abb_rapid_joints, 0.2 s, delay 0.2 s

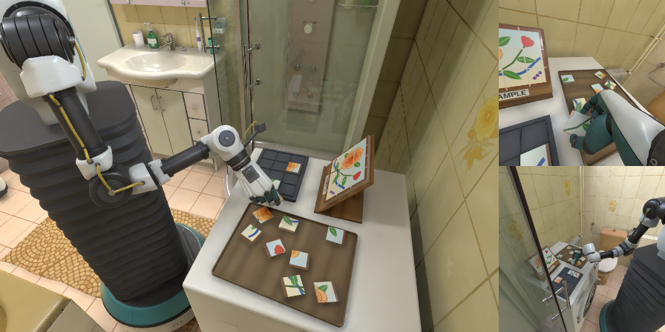R joints -3 17 101 -22 -80 103, 412 -426 66, 39 -1 -92, -1 -100 0, 28, tips 16 17 124, 15 75 125, 6 45 63, -10 41 56, -22 41 51. Torso joints 445. Base. Camera 108 -892 674, 34 67 -66, 88 -48 -4
MoveAbsJ [-3.2,16.9,101.0,-22.5,-80.0,102.6], vmax, fine, tool0;
g_MoveTo 27.6;
Set_thumb [15.5,17.1,124.2];
Set_index [15.0,74.8,125.3];
Set_middle [6.4,44.8,63.3];
Set_ring [-9.6,41.4,56.3];
Set_little [-21.7,40.9,51.3];
Set_torso [445.4];
Set_base [0.0,0.0,0.0];

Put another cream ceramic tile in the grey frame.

MoveAbsJ [1.0,11.2,98.6,-12.8,-63.7,72.2], vmax, fine, tool0;
g_MoveTo 12.4;
Set_thumb [16.4,32.5,122.3];
Set_index [16.6,59.9,122.4];
Set_middle [6.4,44.8,63.2];
Set_ring [-10.6,43.3,55.6];
Set_little [-21.6,41.9,50.5];
Set_base [0.0,0.2,0.0];
